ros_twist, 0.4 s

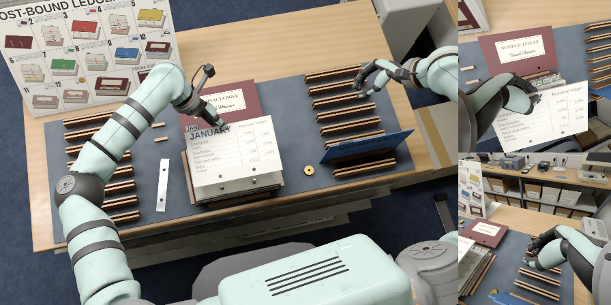R 445 -300 229, -18 61 -77, 95 -9 -30, 13, tips 12 27 104, 18 52 105, 4 53 105. L 447 5 147, -69 -61 -39, -44 -7 89, 0, tips 16 -47 96, 18 -56 106, 4 -55 106. Base. Camera 57 90 1132, 32 -8 -95, -21 -98 1

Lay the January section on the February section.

right_twist: {linear: {x: -0.116, y: -0.099, z: -0.033}, angular: {x: -0.02, y: -0.72, z: 0.00}}
right_gripper: {position: 0.013}
right_thumb: {thumb_x: 0.000, thumb_y: 0.000, thumb_z: 0.000}
right_index: {index_x: 0.000, index_y: 0.000, index_z: 0.000}
right_middle: {middle_x: 0.000, middle_y: 0.000, middle_z: 0.000}
left_twist: {linear: {x: 0.001, y: -0.002, z: -0.005}, angular: {x: 0.00, y: 0.00, z: 0.00}}
left_gripper: {position: 0.000}
left_thumb: {thumb_x: 0.000, thumb_y: 0.000, thumb_z: 0.000}
left_index: {index_x: 0.000, index_y: 0.000, index_z: 0.000}
left_middle: {middle_x: 0.000, middle_y: 0.000, middle_z: 0.000}
cmd_vel: {linear: {x: 0.000, y: 0.000}, angular: {z: 0.000}}
